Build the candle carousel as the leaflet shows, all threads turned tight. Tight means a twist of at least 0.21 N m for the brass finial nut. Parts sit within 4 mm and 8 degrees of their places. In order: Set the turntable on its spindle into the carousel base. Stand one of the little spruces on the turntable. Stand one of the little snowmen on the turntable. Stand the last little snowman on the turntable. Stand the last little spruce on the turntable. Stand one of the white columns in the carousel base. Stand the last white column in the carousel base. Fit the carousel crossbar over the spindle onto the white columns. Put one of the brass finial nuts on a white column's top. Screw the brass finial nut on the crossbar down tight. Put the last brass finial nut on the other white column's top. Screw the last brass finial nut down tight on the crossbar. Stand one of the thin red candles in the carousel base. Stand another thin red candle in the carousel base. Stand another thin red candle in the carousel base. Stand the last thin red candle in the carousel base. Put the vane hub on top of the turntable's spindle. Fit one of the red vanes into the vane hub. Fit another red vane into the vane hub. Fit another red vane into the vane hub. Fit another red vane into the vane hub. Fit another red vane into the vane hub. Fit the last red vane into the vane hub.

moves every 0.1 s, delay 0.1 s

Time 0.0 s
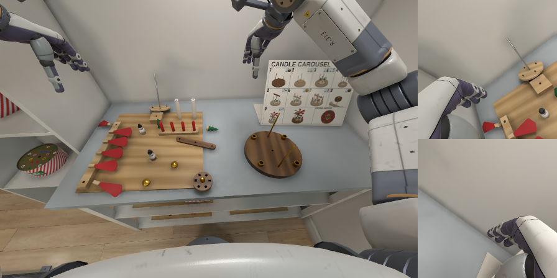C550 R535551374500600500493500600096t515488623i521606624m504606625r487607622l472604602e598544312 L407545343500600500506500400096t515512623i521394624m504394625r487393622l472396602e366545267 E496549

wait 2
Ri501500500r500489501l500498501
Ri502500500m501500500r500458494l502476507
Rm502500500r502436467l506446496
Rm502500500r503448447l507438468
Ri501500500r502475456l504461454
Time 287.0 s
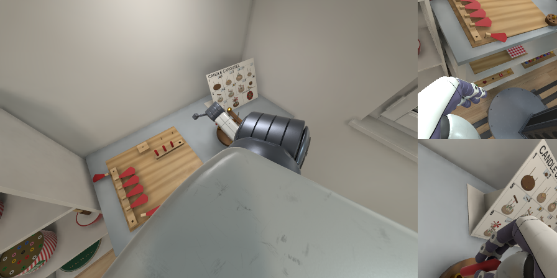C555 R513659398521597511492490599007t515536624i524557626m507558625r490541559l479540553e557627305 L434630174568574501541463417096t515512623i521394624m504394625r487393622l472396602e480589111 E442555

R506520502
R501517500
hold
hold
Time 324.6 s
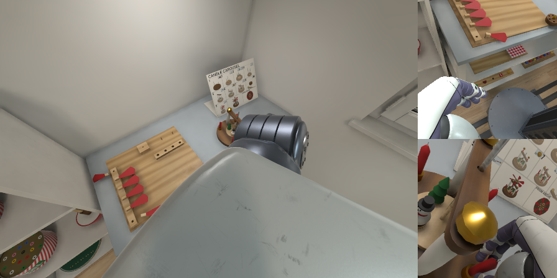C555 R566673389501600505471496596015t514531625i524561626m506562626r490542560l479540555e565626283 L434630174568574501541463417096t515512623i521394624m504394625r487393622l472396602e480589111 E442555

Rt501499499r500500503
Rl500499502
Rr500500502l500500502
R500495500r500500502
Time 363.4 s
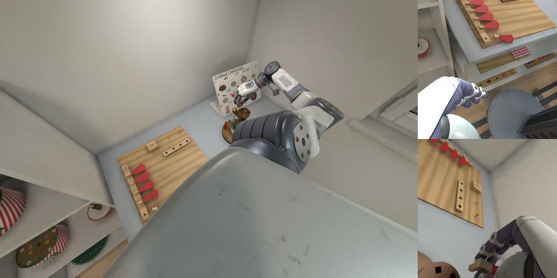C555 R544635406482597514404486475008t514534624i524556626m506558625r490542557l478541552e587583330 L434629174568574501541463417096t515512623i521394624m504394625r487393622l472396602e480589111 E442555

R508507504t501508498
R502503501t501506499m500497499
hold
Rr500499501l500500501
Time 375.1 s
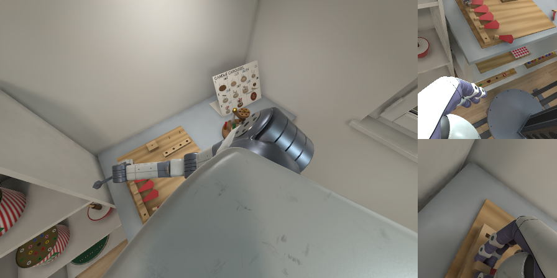C555 R387688321493600496440499580008t515534624i525556626m507557625r490540563l479539557e488624305 L434629174568574501541463417096t515512623i521394624m504394625r487393622l472396602e480589111 E442555

Rl500500498
Rr500500497l500500498
Rr500500497l500500498
R500495500
R500485500r500501498l500501498
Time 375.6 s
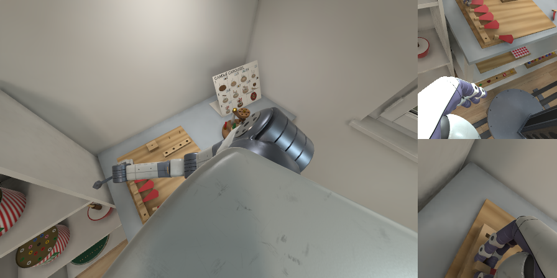C555 R387688321493600496440499580008t515534624i525556626m506557625r491540559l479540554e488624305 L434629174568574501541463417096t515512623i521394624m504394625r487393622l472396602e480589111 E442555

R503476502
R510473505500498500500
R522474511500495500500r499501499l500501499e527504521
R535476519500491500500e541504530
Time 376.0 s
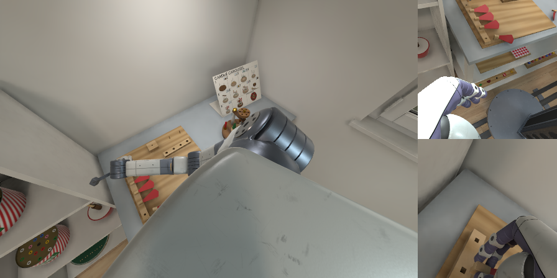C555 R390678322493600496439499579008t515534625i525555626m506557625r491541557l479541552e491625307 L434629174568574501541463417096t515512623i521394624m504394625r487393622l472396602e480589112 E442555

R547478525500486500500e553501538
R554478529500482499500m500496499r500501499
R557478530500480499500
R557479530500477500500
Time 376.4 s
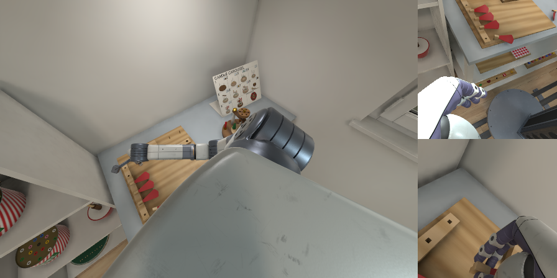C555 R409669332495600495424499565008t515534625i525555626m506558625r490542556l478541551e511625321 L434629174568574501541463417096t515512623i521394624m504394625r487393622l472396602e480589111 E442555

R557480529499475500500
R557481530499474499500
R558481531500472499500
R558482530500470500500
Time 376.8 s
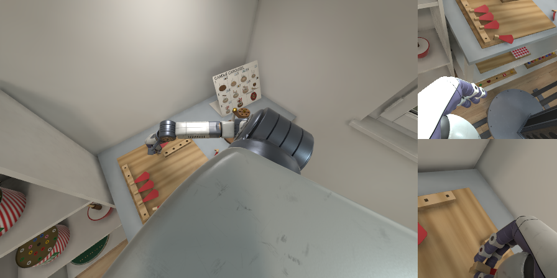C555 R433661344497600494406499534008t515534625i525555626m506557625r490542556l478541551e537612340 L434629174568574501541463417096t515512623i521394624m504394625r487393622l472396602e480589111 E442555

R556482530500471500500
R554484530499472500500
R550485529499473500500
R550485529500473500500
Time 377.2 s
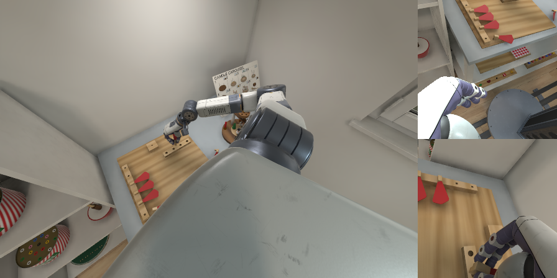C555 R456654356500600494400500494008t515534625i525555626m506557625r490542556l478541551e556585354 L434629174568574501541463417096t515512623i521394624m504394625r487393622l472396602e480589111 E442555

R550485529500472500500
R553485530500471500500
R556484531500470501500
R558484531500470501500
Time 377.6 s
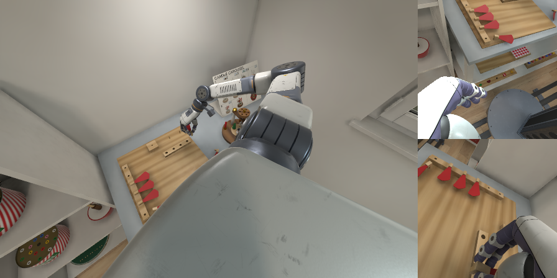C555 R477648367502600495411500455008t515534625i525555626m506557625r490542556l478541551e564567356 L434629174568574501541463417096t515512623i521394624m504394625r487393622l472396602e480589111 E442555

R558485532500470500500
R559486532500471500500
R560486532500472500500
R560487531500474500500
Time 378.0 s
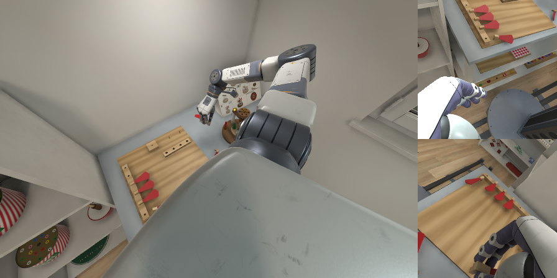C555 R504640381502600497441499419008t515534625i525555626m506557625r490542556l478541551e566555357 L434629174568574501541463417096t515512623i521394624m504394625r487393622l472396602e480589111 E442555

R561488531500476499500
R561489532500479499500
R561490532500481499500
R555494528500484499500
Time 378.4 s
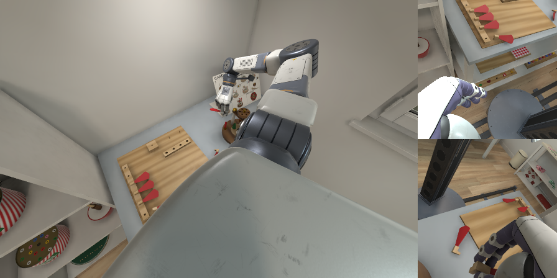C555 R528635394502600498468499405008t515534625i525555626m506557625r490542556l478541551e566554357 L434629174568574501541463417096t515512623i521394624m504394625r487393622l472396602e480589111 E442555

R549498524500488499500
R535504517500493498500
R522510511500496498500
R510510505
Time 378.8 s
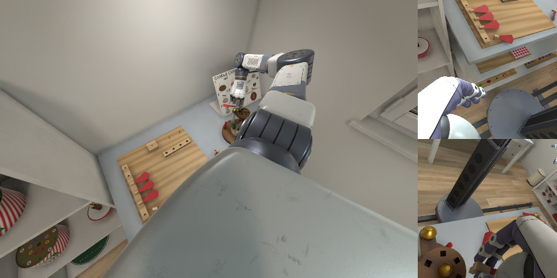C555 R542635401503600498480498402008t515534625i525555626m506557625r490542556l478541551e565559356 L434629174568574501541463417096t515512623i521394624m504394625r487393622l472396602e480589111 E442555

hold
R501501500501500499500
hold
hold
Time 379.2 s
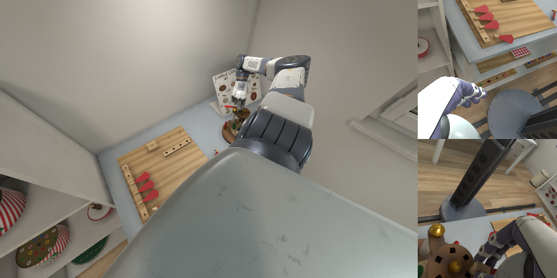C555 R544637402503600498481499402008t515534625i525555626m506557625r490542556l478541551e565563356 L434629174568574501541463417096t515512623i521394624m504394625r487393622l472396602e480589111 E442555

hold
R500502503500501499500
R499504504499502499500
R498505503
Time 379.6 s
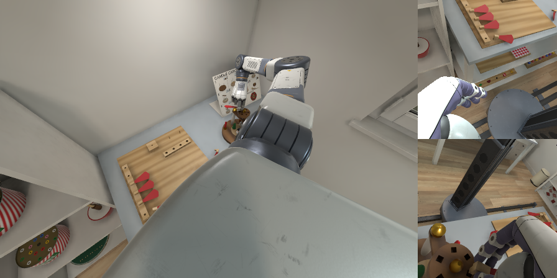C555 R544638402504600498480499402008t515534625i525555626m506557625r490542556l478541551e564563357 L434629174568574501541463417096t515512623i521394624m504394625r487393622l472396602e480589111 E442555

R499504501
R500504500
R500504500
R500505500
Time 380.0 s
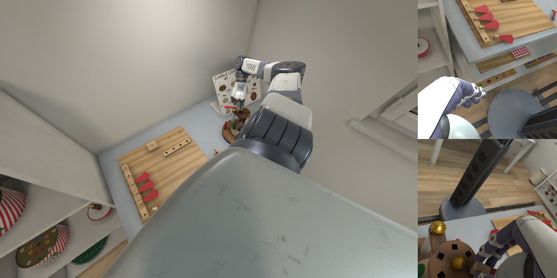C555 R544640403504600497480498402008t515534625i525555626m506557625r490542556l478541551e563567357 L434629174568574501541463417096t515512623i521394624m504394625r487393622l472396602e480589111 E442555

R500505500t503511497i497492497m500495498r500501499
R500504500
hold
hold
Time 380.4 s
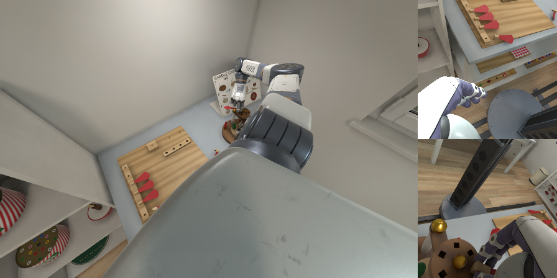C555 R544641403504600497479498402007t515533625i524555626m506557625r490543556l478541551e562568356 L434629174568574501541463417096t515512623i521394624m504394625r487393622l472396602e480589111 E442555

hold
R500504500500499499500
R499507500500498499500
R499506500500498499500
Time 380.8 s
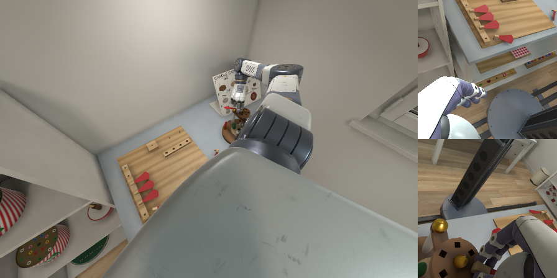C555 R544642403505600497480499402007t516533625i524555626m506557625r490543556l478541551e562569357 L434629174568574501541463417096t515512623i521394624m504394625r487393622l472396602e480589111 E442555

hold
hold
hold
Rt501506499i499496499m500498499
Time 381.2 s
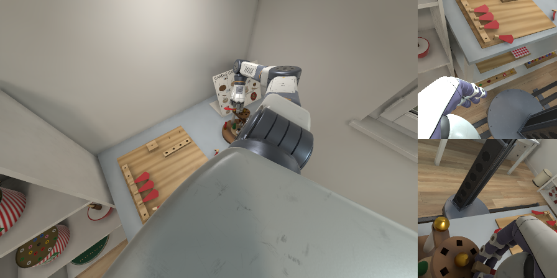C555 R544643403506600498482499402007t516533625i524555626m506557625r490543556l478541551e561570357 L434629174568574501541463417096t515512623i521394624m504394625r487393622l472396602e480589111 E442555

Rt500501500i500499500m500499500
Rt500498500i500502500m500502500
Rt500496500i500504500m500505500
hold
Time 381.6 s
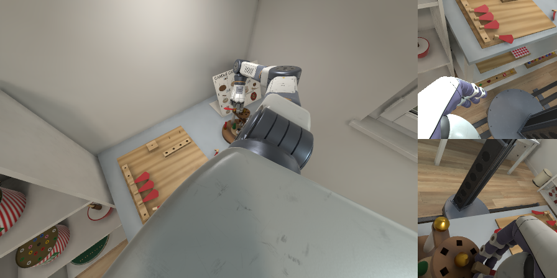C555 R544643403506600498482499402011t515531625i524557626m506558625r490543556l478541551e561570357 L434629174568574501541463417096t515512623i521394624m504394625r487393622l472396602e480589111 E442555

Ri500504500m500503500r500500501
Rt500502499i500504499r500499502l500499504
Rr500498506l500499503
R500494500i500501499r500499504l501498506
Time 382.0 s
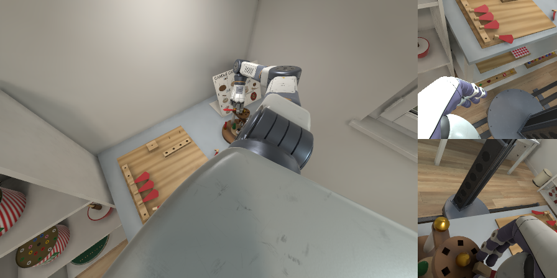C555 R544643403506600498482499402016t515531624i524562626m506561625r490542558l478541554e561570357 L434629174568574501541463417096t515512623i521394624m504394625r487393622l472396602e480589111 E442555

R500484500r500499506l501499504
R497475500t500496500i500504500m500505500r500499505l501499504
R492473500500502500500l500500502
R479478499500505500500l500500502
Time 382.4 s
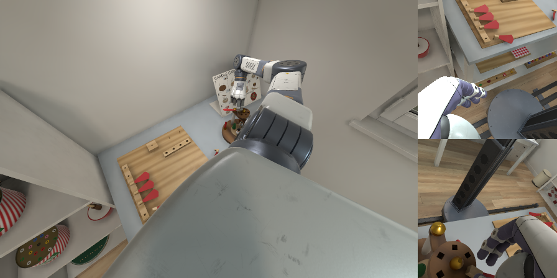C555 R542635403506600498481499402021t515529624i524565625m506565625r490540565l479539559e563564357 L434629174568574501541463417096t515512623i521394624m504394625r487393622l472396602e480589111 E442555

R461487497500509500500r500500501l500500501
R446497493500513500500
R438506489500516500500
R437511485500519500500
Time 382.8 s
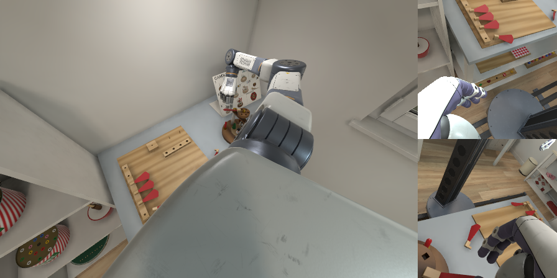C555 R526632401506600497467499405024t515527624i524566625m506566625r490540566l479539560e562566357 L434629174568574501541463417096t515512623i521394624m504394625r487393622l472396602e480589111 E442555

R436514481500522500500e495511499
R438516478500524501500e498509498
R440517475501526501500
R441518473501528501500
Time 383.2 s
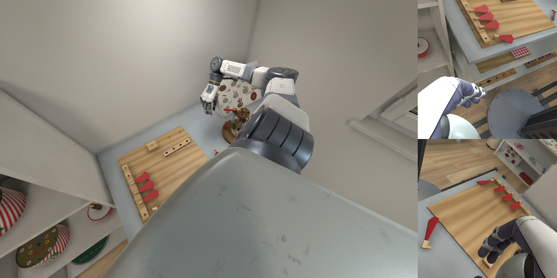C555 R500638393505600496440500420024t515527624i524566625m506566625r490540566l479539560e559572357 L434629174568574501541463417096t515512623i521394624m504394625r487393622l472396602e480589111 E442555

R442520470500529500500
R445520468500530501500
R445521465500531501500
R447521464500531500500
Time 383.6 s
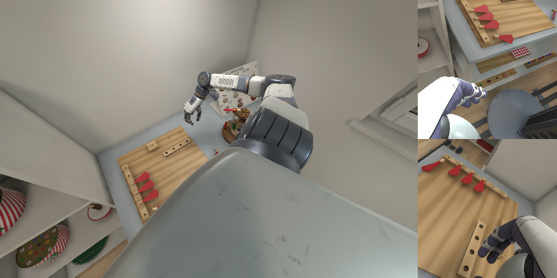C555 R476646380504600494413500451024t515527624i524566625m506566625r490540566l479539560e559577355 L434630174568574501541463417096t515512623i521394624m504394625r487393622l472396602e480589111 E442555

R448522462500531500500
R450521461501531501500
R453520460501530501500
R454520459501529501500
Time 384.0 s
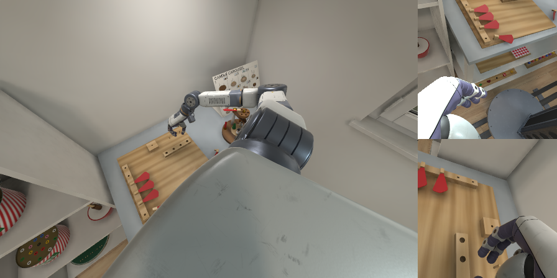C555 R455654364501600493400501492024t515527624i524566625m506566625r490540566l479539560e556584354 L434629174568574501541463417096t515512623i521394624m504394625r487393622l472396602e480589111 E442555

R453520457500529501500
R453519456500529500500
R453519455501529500500
R453519454501528500500
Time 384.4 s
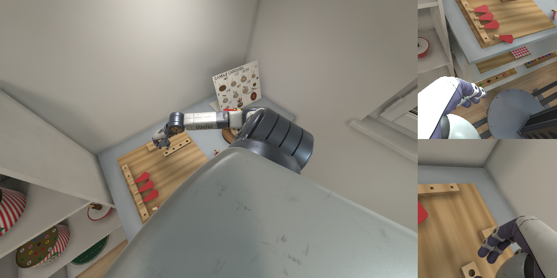C555 R436662347498600492405501533024t515527624i524566625m506566625r490540566l479539560e545603346 L434629174568574501541463417096t515512623i521394624m504394625r487393622l472396602e480589111 E442555

R455519453501526500500
R454519452500525500500
R454518453500523500500
R455517454500519499500
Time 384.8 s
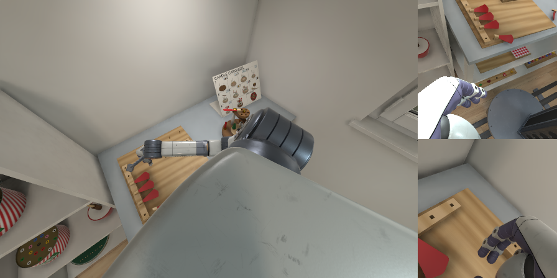C555 R417669328495600493423500564024t515527624i524566625m506566625r490540566l479539560e524624326 L434629174568574501541463417096t515512623i521394624m504394625r487393622l472396602e480589111 E442555

R456515457501515499500e445507464
R461512464501512500500e452498477
R470508476501508500500
R481505485500505500500
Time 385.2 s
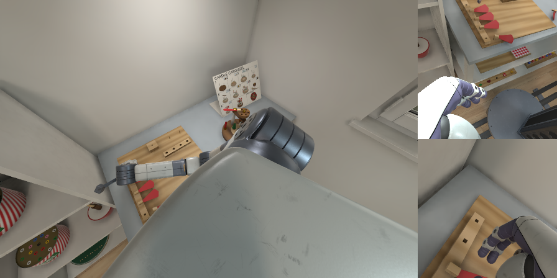C555 R399674312494600495438500579024t515527624i524566625m506566625r490540566l479539560e503628310 L434629174568574501541463417096t515512623i521394624m504394625r487393622l472396602e480589111 E442555

R492502493
hold
hold
R501510501
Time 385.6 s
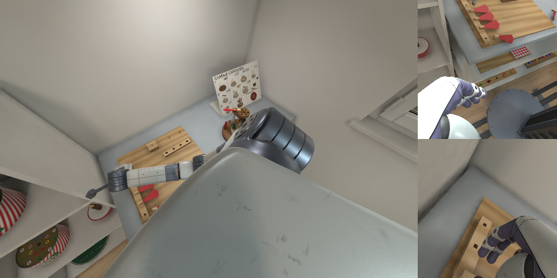C555 R396675309494600496441500580024t515527624i524566625m506566625r490540566l479539560e496628305 L434629174568574501541463417096t515512623i521394624m504394625r487393622l472396602e480589111 E442555

R501520501499499500500
R501525500
R500524499
R500520499
